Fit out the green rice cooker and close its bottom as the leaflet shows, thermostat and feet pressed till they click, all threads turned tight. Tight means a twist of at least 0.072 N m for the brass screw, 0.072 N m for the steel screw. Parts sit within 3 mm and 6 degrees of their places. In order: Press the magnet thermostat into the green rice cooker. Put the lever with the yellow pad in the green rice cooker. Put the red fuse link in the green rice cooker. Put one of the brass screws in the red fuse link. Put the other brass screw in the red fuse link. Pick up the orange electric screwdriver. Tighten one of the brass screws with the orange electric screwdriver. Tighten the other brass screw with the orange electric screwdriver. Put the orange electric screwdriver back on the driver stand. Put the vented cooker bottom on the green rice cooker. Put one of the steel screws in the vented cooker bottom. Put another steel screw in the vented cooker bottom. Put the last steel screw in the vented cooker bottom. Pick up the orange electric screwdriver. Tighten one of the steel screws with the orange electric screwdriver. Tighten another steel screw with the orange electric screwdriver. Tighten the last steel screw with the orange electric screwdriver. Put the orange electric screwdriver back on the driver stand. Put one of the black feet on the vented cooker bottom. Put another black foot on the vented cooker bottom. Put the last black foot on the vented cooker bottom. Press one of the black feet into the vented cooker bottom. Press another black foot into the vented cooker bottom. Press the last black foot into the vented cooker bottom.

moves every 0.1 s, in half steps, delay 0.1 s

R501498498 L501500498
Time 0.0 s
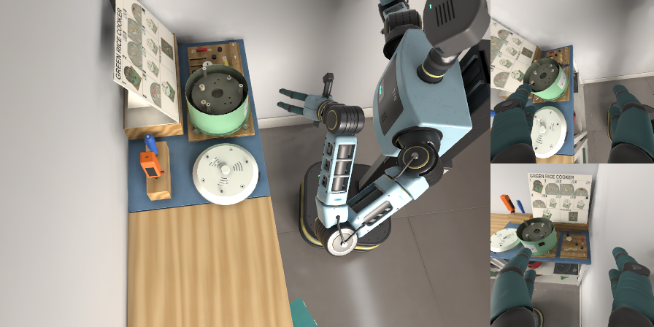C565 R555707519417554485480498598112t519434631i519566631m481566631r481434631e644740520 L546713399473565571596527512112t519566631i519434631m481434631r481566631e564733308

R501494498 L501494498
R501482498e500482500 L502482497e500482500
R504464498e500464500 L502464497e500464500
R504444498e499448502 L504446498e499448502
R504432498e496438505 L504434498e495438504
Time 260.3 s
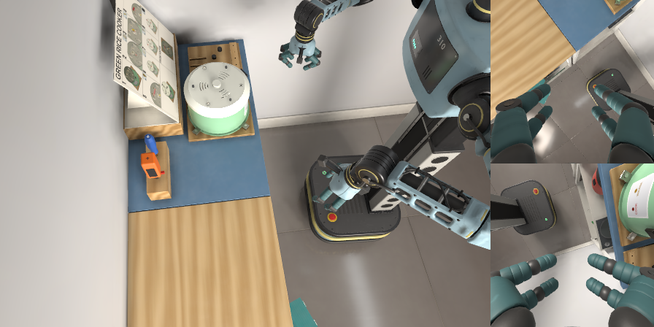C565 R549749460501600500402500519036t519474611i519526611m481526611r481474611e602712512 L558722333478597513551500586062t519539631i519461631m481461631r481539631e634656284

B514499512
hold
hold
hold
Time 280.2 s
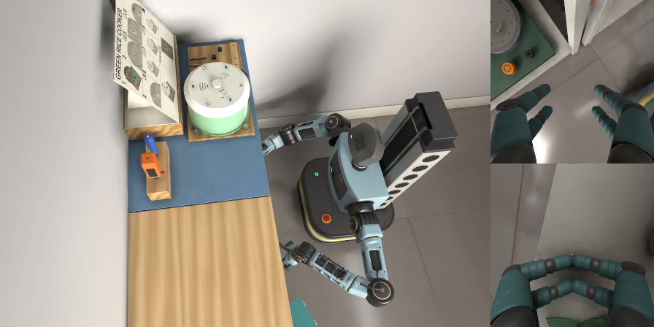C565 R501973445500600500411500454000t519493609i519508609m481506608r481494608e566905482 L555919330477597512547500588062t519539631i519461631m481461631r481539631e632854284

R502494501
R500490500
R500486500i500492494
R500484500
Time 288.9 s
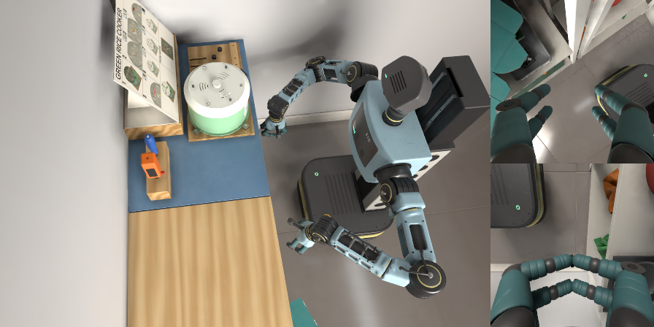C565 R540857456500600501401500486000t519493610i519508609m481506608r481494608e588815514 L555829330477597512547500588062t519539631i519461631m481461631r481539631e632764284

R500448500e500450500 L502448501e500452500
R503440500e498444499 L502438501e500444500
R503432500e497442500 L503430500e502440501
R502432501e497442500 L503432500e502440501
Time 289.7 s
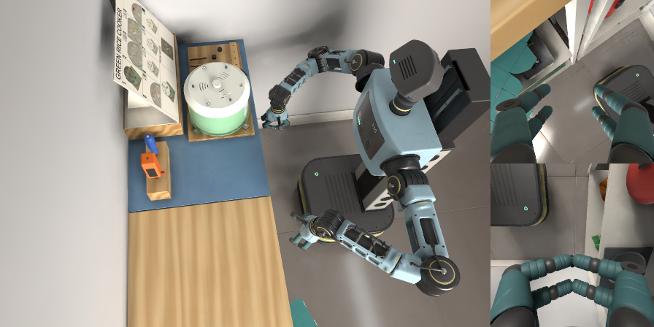C565 R540839456500600501401500486000t519493610i519508609m481506608r481494608e587799513 L555812330477597512547500588062t519539631i519461631m481461631r481539631e633747284

R500440500e500442500 L502440501e500444500
R500444500e500442500 L502442501e498444499
R502442501e500442500 L502440501e500444500
R502444501e500442500 L502442501e500446500
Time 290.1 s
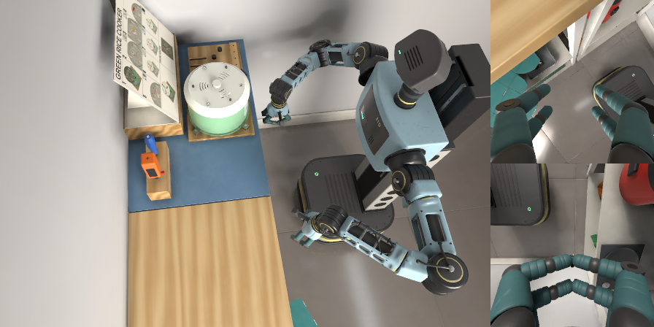C565 R540830456500600501401500486000t519493610i519508609m481506608r481494608e587789513 L555803330477597512547500588062t519539631i519461631m481461631r481539631e633738284

R502444501e500444500 L502444501e500446500
R502444501e500444500 L502444501e500446500
R502442501e500444500 L503442500e500446500
R502442501e500444500 L501442498e500444500
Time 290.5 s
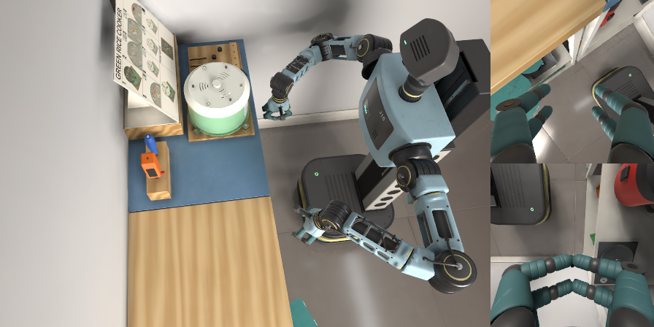C565 R540821456500600501401500486000t519493610i519508609m481506608r481494608e587780513 L555794330477597512547500588062t519539631i519461631m481461631r481539631e632729284

R502442501e500444500 L503442500e500446500
R502444501e500444500 L502444501e498446499
R502444501e500444500 L502444501e498448499
R503442500e498444499 L502442501e500446500
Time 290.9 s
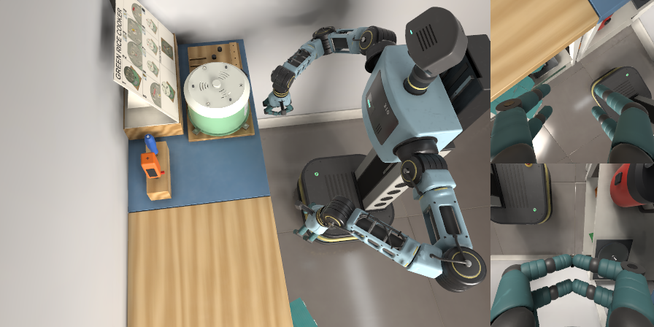C565 R540812456500600501401500486000t519493610i519508609m481506608r481494608e587772514 L555785329477597512547500588062t519539631i519461631m481461631r481539631e633720284

R503442500e498444499 L502442501e500446500
R502444501i500493495e498444499 L502442501e500446500
R500446500e500446500 L502444501e500448500
R500444500e500446500 L503444500e500448500
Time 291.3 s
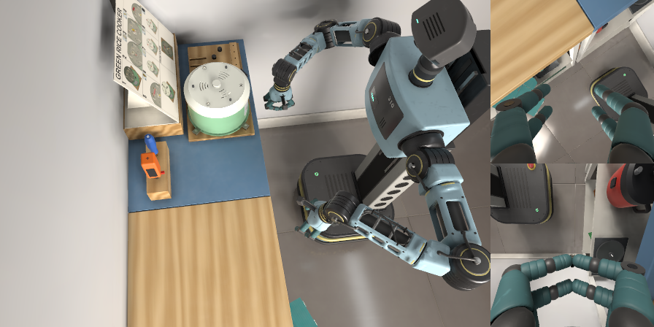C565 R540803456500600501401500486000t519493610i519508609m481506608r481494608e587763514 L555776330477597512547500588062t519539631i519461631m481461631r481539631e632711284

R502446501e501446498 L503446500e500448500
R502444501e501444498 L503444500e500446500
R502442501e500442500 L502440501e500444500
R502442501e500442500 L502440501e498444499
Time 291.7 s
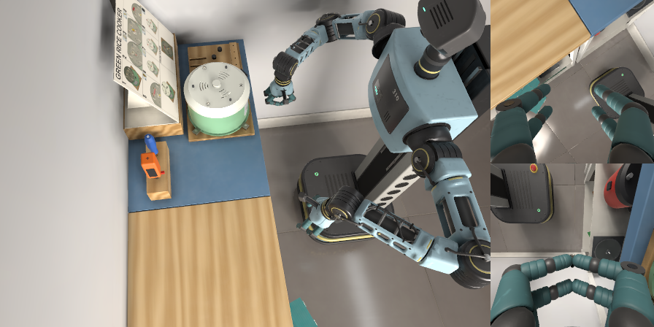C565 R540795456500600501401500486000t519493610i519508609m481506608r481494608e588754513 L555768329477597512547500588062t519539631i519461631m481461631r481539631e633703284

R502440501e500442500 L502440501e500444500
R502442501e500442500 L502442501e500444500
R502440501e500442500 L502442501e500444500
R502442501e500442500 L503442500e500446500
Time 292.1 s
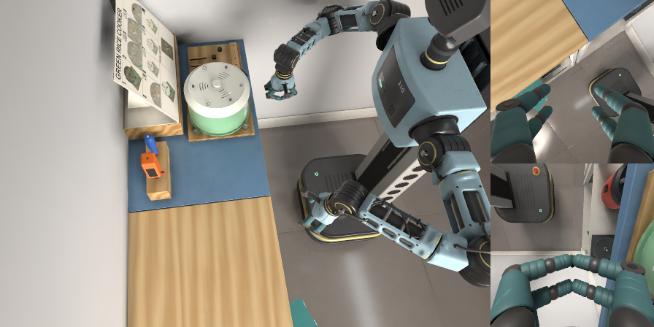C565 R540786456500600501401500486000t519493610i519508609m481506608r481494608e588745514 L555758330477597512547500588062t519539631i519461631m481461631r481539631e632694284

R502442501e500442500 L503440500e500444500
R502444501e500442500 L503442500e500446500
R502448501e501444498 L503448502e498448499
R502456501e503446500 L503456502e498454499
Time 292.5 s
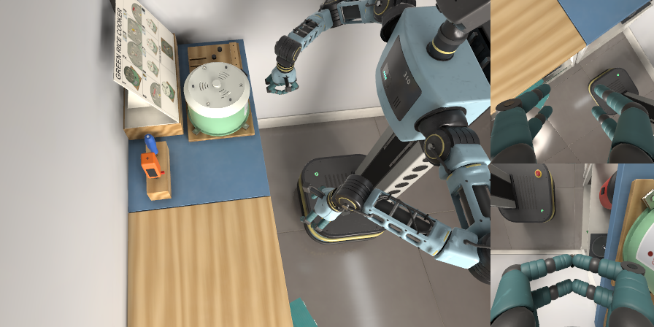C565 R540777456500600501401500486000t519493610i519508609m481506608r481494608e588736514 L555749329477597512547500588062t519539631i519461631m481461631r481539631e632684284

R503464500e501458498 L503466502e498464499
R503474500e500472500 L502474501e498474499
Re500486500 Le500486500
hold
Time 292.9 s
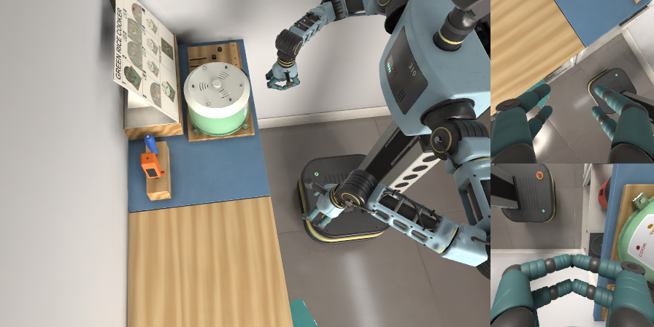C565 R540771456500600501401500486000t519493610i519508609m481506608r481494608e588729513 L555743330477597512547500588062t519539631i519461631m481461631r481539631e632678284

hold
hold
hold
Re506510492
Re516532475 L503498500
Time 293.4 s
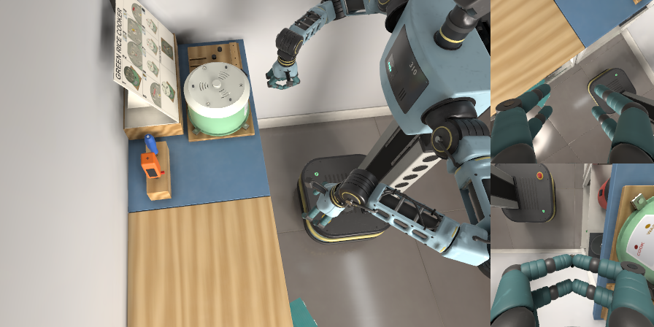C565 R540770456500600500401500486000t519493610i519508609m481506608r481494608e588728513 L555743330477597512547500588062t519539631i519461631m481461631r481539631e632677284

Re527552456
Re535564441
Re537564435
Re529548447
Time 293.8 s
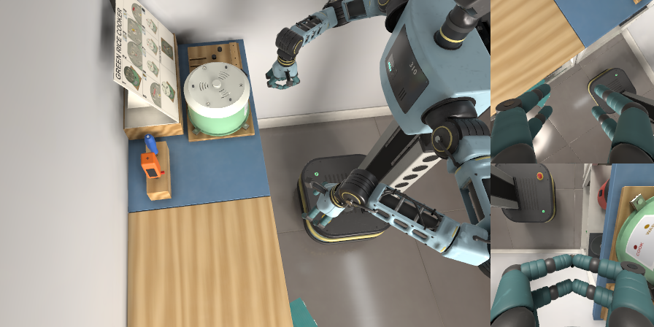C565 R539770456500600500401500486000t519493610i519508609m481506608r481494608e591734508 L555743330478597512547500588062t519539631i519461631m481461631r481539631e632677284

hold
hold
hold
hold
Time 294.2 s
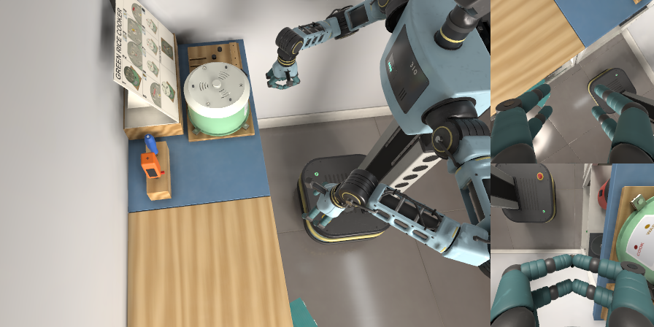C565 R540770456500600500401500486000t519493610i519508609m481506608r481494608e595740502 L555743329477597512547500588062t519539631i519461631m481461631r481539631e632677284

hold
B504499496
B514497486
B526493473
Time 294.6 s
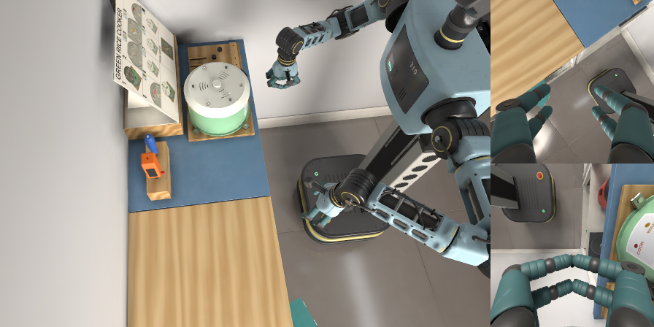C565 R539769456499600501401500487000t519493610i519508609m481506608r481494608e595740502 L554742330477597513548500588062t519539631i519461631m481461631r481539631e631677284

B537489461
B546487452
R494504505 B551486447
B553485446
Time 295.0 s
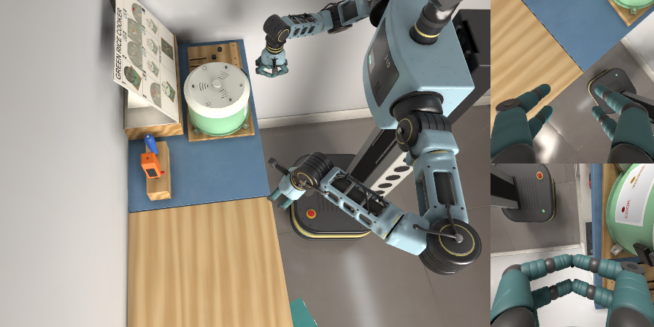C565 R528770472500600501400500499000t519493610i519508609m481506608r481494608e590740509 L527743344479597515558500581062t519539631i519461631m481461631r481539631e603677288

B550485448
B545487453
B536489461
B526493473
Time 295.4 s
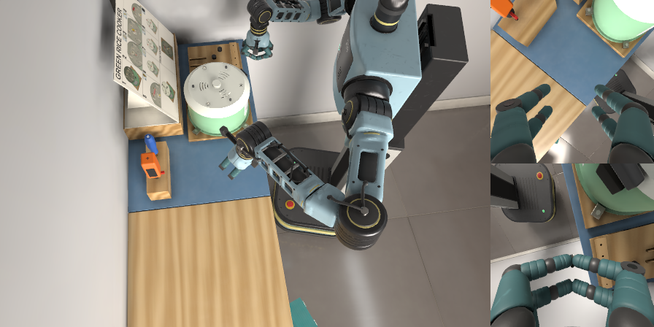C565 R516770492500600500401500514000t519493610i519508609m481506608r481494608e584740520 L497743366482597518570500572062t519539631i519461631m481461631r481539631e563676299

B514496486
hold
hold
hold
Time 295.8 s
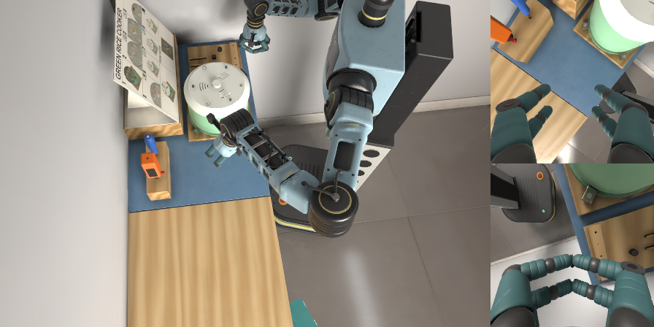C565 R515770498500600500402500518000t519493610i519508609m481506608r481494608e582740524 L490743373482597518572500569062t519539631i519461631m481461631r481539631e549675305

hold
hold
hold
hold
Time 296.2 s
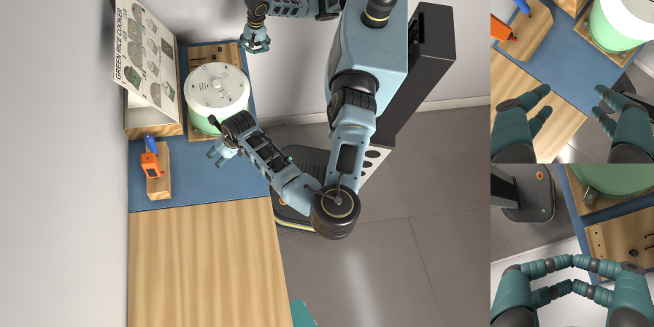C565 R514770497500600501402500518000t519493610i519508609m481506608r481494608e582740524 L490743372482597519572500569062t519539631i519461631m481461631r481539631e550677305

hold
hold
hold
hold
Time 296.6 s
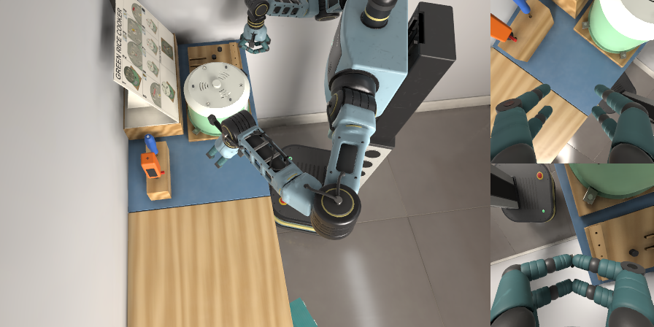C565 R515770497500600501402500518000t519493610i519508609m481506608r481494608e582740524 L491743372482597519572500569062t519539631i519461631m481461631r481539631e550676305

hold
hold
hold
hold
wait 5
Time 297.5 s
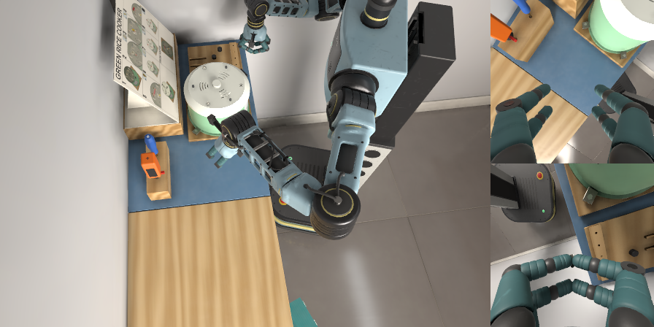C565 R515770497500600501402500518000t519493610i519508609m481506608r481494608e582740524 L490743372482597519572500569062t519539631i519461631m481461631r481539631e549677305

hold
R496502502500494500500
R489504505500486500500e488486516
R477510508500472500500e477476528
R466514510500462500500e469466537
R457520511500454500500e463462535
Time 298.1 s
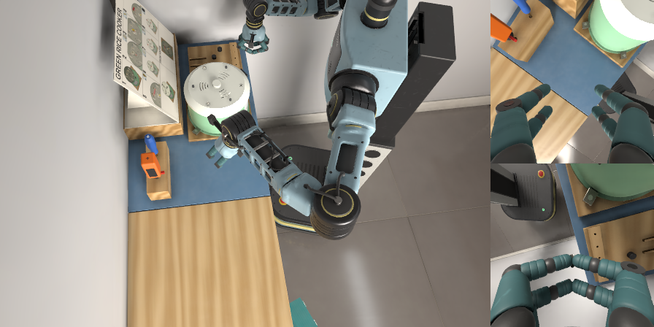C565 R513771498500600501401500511000t519493610i519508609m481506608r481494608e580739526 L491743372482597519572500569062t519539631i519461631m481461631r481539631e549676305

R453520513500450500500e460468525
R453522513499448502500
R452520512499448502500
R452520512499448502500
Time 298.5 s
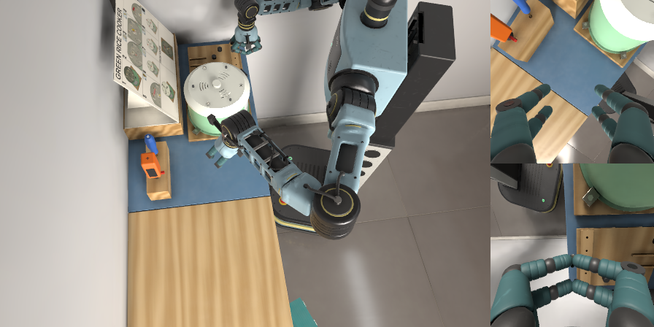C565 R506774499500600501401501485000t519493610i519508609m481506608r481494608e574734530 L490743372482597519572500569062t519539631i519461631m481461631r481539631e550676305

R450520511499446502500
R450522511500446500500
R452522512500446500500
R452522512500448500500
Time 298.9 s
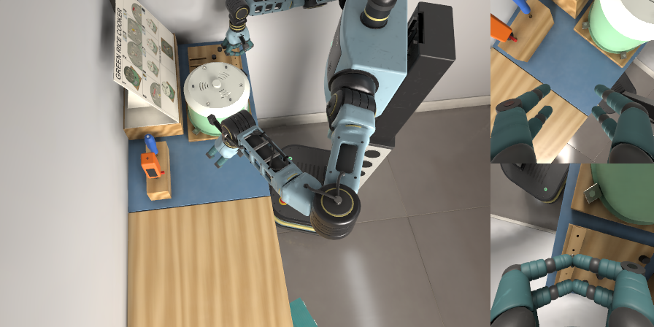C565 R498777501500600500409500458000t519493610i519508609m481506608r481494608e568732529 L490743372482597519572500569062t519539631i519461631m481461631r481539631e550676305

R455520512499448502500
R458520507499446502500
R460520503499446502500
R464520499500446503500
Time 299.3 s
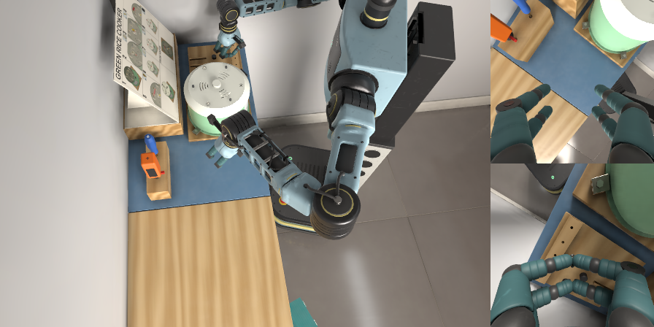C565 R490781503501600500425501434000t519493610i519508609m481506608r481494608e562730528 L490743372482597519572500569062t519539631i519461631m481461631r481539631e550676305

R466520495500448503500
R471520496502448501500
R472520494500448500500
R472520494500446500500
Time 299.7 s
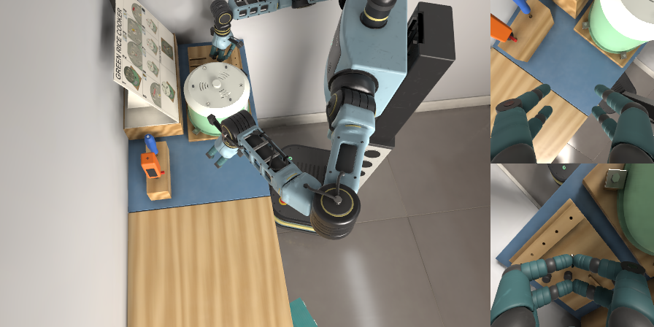C565 R484785502500600500447500415000t519493610i519508609m481506608r481494608e557728526 L490743372482597519572500569062t519539631i519461631m481461631r481539631e550676305

R473520493499446502500
R471520492499446502500
R473522493500448503500
R473524493502448501500
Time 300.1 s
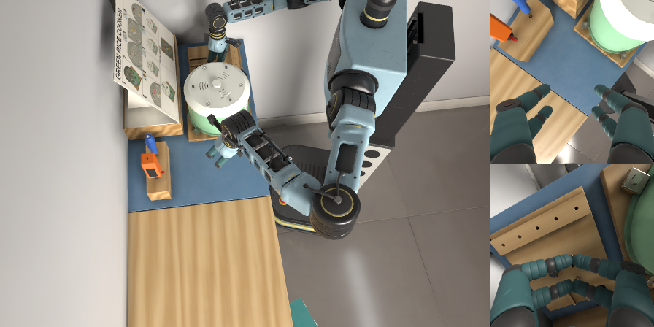C565 R480788501500600500474500403000t519493610i519508609m481506608r481494608e553727523 L490743372482597519572500569062t519539631i519461631m481461631r481539631e550676305

R477528494502452501500
R485536494500460500500
R494540495499470502500
R500530497499482502500
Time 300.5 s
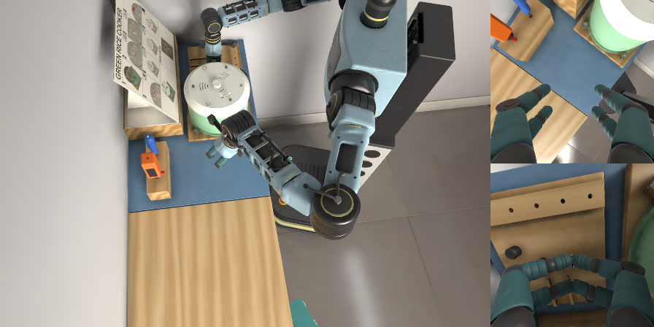C565 R476792500500600500501500400000t519493610i519508609m481506608r481494608e549726519 L490743372482597519572500569062t519539631i519461631m481461631r481539631e550676305

hold
R502506501
R502502501500498500500
hold
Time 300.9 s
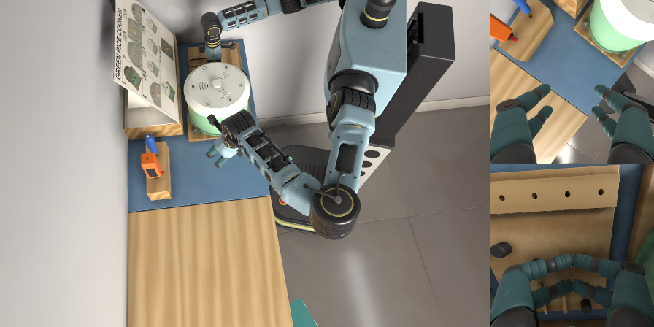C565 R475796499500600500509500400000t519493610i519508609m481506608r481494608e548726518 L490743372482597519572500569062t519539631i519461631m481461631r481539631e550676305

hold
hold
hold
R503502500t500506495i500493496
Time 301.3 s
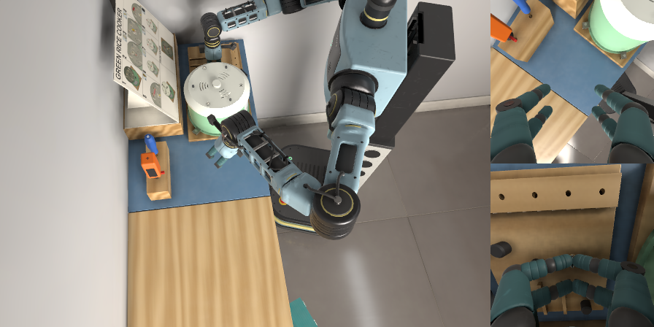C565 R475797499500600500509500400000t519493610i519508609m481506608r481494608e548726518 L490743372482597519572500569062t519539631i519461631m481461631r481539631e550676305

R503508500
R503512500
R502514501
R502514501t500503499i500494495m500495497r500505497
